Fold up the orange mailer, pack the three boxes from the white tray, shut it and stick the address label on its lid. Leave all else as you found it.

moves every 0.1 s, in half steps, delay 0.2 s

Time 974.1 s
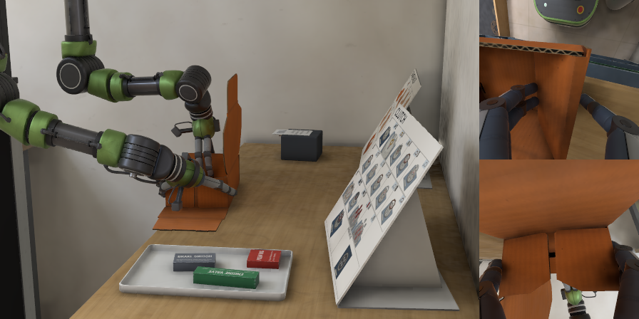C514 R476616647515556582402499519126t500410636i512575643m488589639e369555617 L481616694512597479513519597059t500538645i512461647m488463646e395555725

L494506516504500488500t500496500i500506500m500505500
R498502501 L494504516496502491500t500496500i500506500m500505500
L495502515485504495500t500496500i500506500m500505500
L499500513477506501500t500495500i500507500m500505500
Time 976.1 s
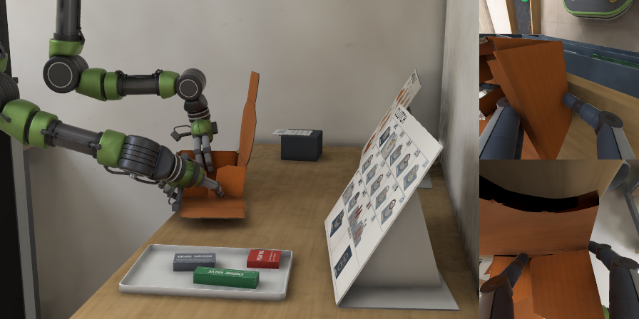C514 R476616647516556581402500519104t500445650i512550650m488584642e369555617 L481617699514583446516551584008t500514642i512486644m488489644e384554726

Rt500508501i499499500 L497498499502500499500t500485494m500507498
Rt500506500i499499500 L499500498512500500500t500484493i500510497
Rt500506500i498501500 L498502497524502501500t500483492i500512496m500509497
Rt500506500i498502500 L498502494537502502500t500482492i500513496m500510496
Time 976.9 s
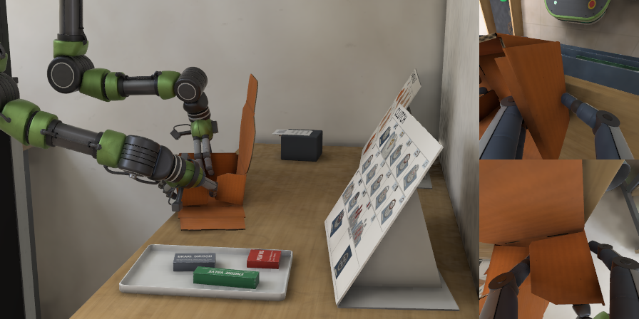C514 R476616647516556581402500519089t500462651i512552650m488584642e369555617 L481618699513593466516532593005t500511642i512487646m488490644e388555727

L498506494537500502500
L498506497527500501500
hold
L497506499
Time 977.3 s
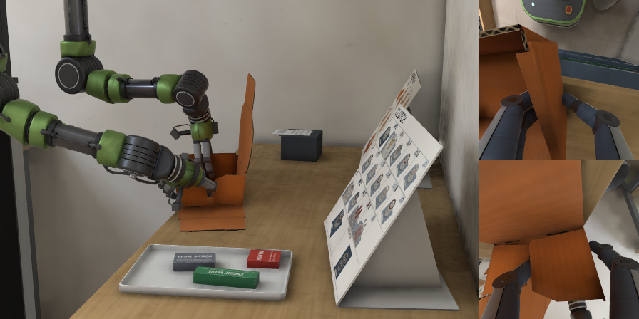C514 R475616647516556581402500519081t500470650i512552650m488584642e369555617 L481618698512599490515508599004t500511643i512488645m488492644e395555725

hold
hold
L498500501500500500500t500482491i500514495m500509497
hold
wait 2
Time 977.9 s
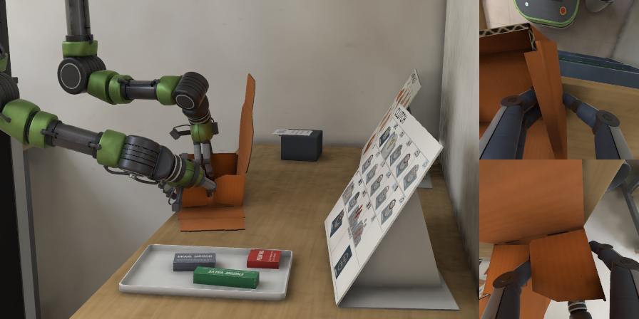C514 R476616647516556581402500519081t500471650i512553650m488584642e370555617 L481618698512599493515505599004t500511643i512488645m488492644e396555725

hold
L497508499510502501500
L496514498518502502500
L497510499508502502500
L497504502493502500500
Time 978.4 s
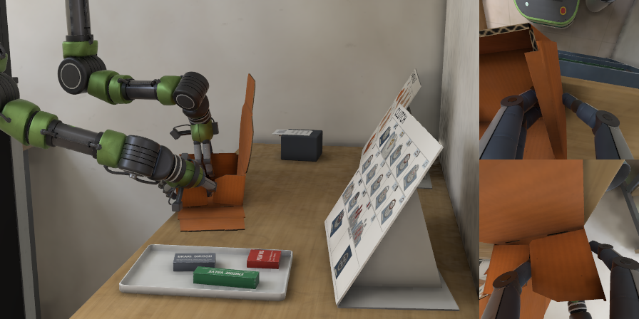C514 R476616647516556581402500519081t500471649i512553650m488584642e369555617 L481618698511599495515503599004t500511643i512488645m488492644e397555724

L497502502486502500500
hold
R498498501
hold
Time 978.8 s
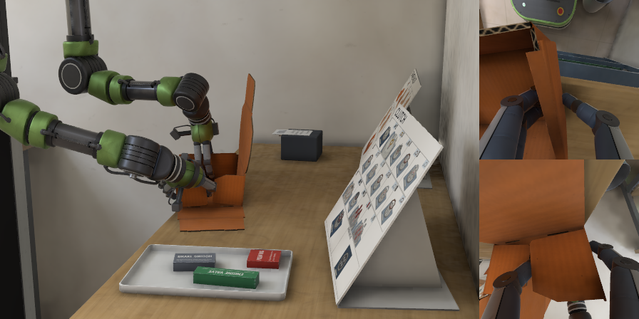C514 R476616647516556581402500519080t500471649i512553650m488584642e369555617 L481618698511599494515505599004t500511643i512487645m488492644e396555725

L497498499500500500500
hold
hold
L498500501
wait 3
L498504501
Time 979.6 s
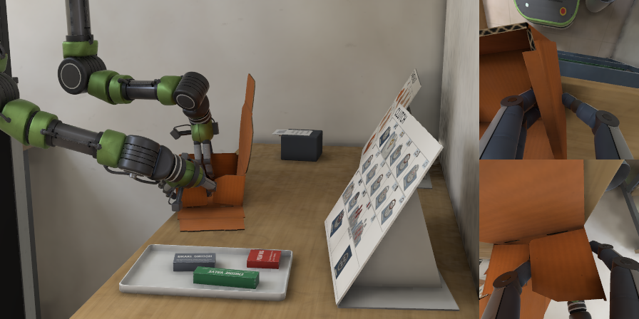C514 R475616647516556581402500519080t500471649i512553650m488584642e369555617 L481618698511599493515506599004t500511643i512487645m488492644e396555725

hold
hold
hold
L498500501
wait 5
L497504502
hold
hold
L497502502500500500500
hold
hold
hold
hold
L498500501500500500500
hold
hold
Lm500511495
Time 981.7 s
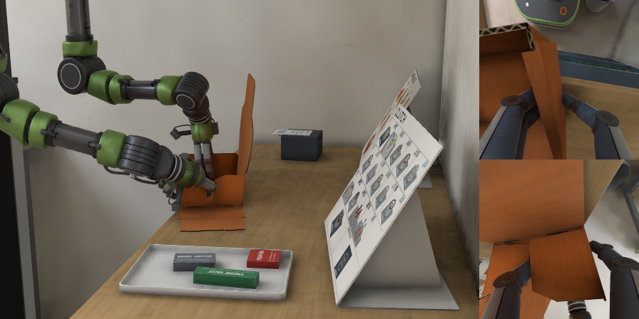C514 R475616647516556581402500519080t500471649i512553650m488584642e369555617 L481618698511599492515506599004t500510643i512487645m488492644e395555725

hold
hold
L498502501
L497504502500502500500
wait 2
R501492490
R502484477
R503472460
R502466448
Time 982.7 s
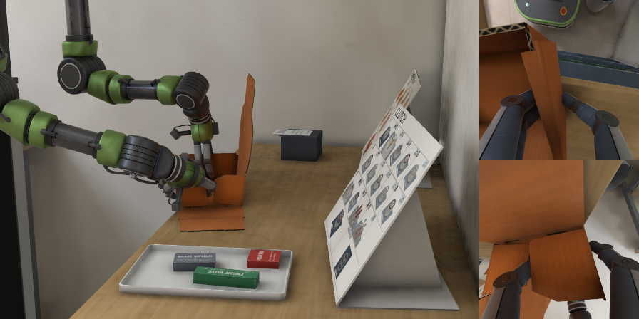C514 R476616646515556581402500519080t500471649i512553650m488584642e369555617 L481618698511599492515506599004t500510643i512487645m488492644e395555725

R502460437
R498456430
R493454431i500495500
R487458437
